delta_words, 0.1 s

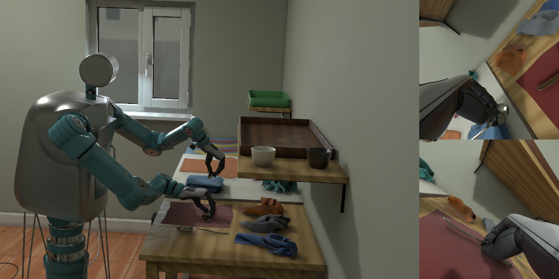R 30 694 1920, 56 82 -7, 77 -56 -31, 0, tips 14 42 123, 21 52 126, 4 53 124. L 41 592 2123, -5 99 15, -100 -5 -4, 0, tips 16 -38 123, 21 -50 125, 4 -51 125. Base. Camera 710, 1 21 98, 100 -4 0

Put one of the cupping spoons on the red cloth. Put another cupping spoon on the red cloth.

R down 1 open 23t501483501i501513500m500511501 L right 0t502490497i499508497m500502499
